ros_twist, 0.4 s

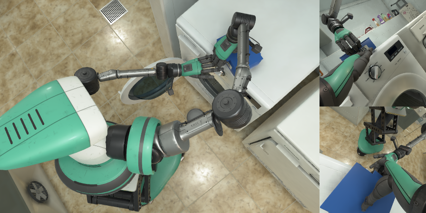R 488 -474 902, 18 -28 -94, -58 74 -34, 74, tips 13 -21 119, 23 67 97, 5 68 102, -13 64 97, -28 79 109. L 445 -389 794, 14 -66 -74, -15 72 -67, 27, tips 56 -104 74, 26 -140 101, 4 -152 104, -19 -143 99, -40 -123 85. Camera 42 -378 1904, 20 17 -97, 13 -98 -15

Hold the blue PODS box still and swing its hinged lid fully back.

right_twist: {linear: {x: 0.000, y: -0.001, z: -0.001}, angular: {x: -0.03, y: -0.02, z: -0.01}}
right_gripper: {position: 0.058}
right_thumb: {thumb_x: -0.002, thumb_y: -0.005, thumb_z: -0.001}
right_index: {index_x: 0.000, index_y: 0.000, index_z: 0.000}
right_middle: {middle_x: 0.000, middle_y: 0.000, middle_z: 0.000}
right_ring: {ring_x: 0.000, ring_y: 0.000, ring_z: 0.000}
right_little: {little_x: 0.000, little_y: 0.000, little_z: 0.000}
left_twist: {linear: {x: -0.002, y: 0.001, z: 0.004}, angular: {x: -0.01, y: -0.01, z: 0.00}}
left_gripper: {position: 0.028}
left_thumb: {thumb_x: 0.000, thumb_y: 0.000, thumb_z: 0.000}
left_index: {index_x: 0.000, index_y: 0.000, index_z: 0.000}
left_middle: {middle_x: 0.001, middle_y: -0.003, middle_z: -0.001}
left_ring: {ring_x: 0.000, ring_y: 0.000, ring_z: 0.000}
left_little: {little_x: 0.000, little_y: 0.000, little_z: 0.000}
